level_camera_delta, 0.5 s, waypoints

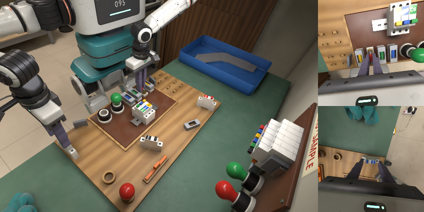R -272 499 303, 0 100 0, -80 0 60, 57. L -40 557 620, 0 100 0, -63 0 -77, 12. Base. Camera 613, 6 74 67, 100 -8 0

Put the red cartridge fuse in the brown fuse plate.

R500500500 L500519500500500500488 B500500500
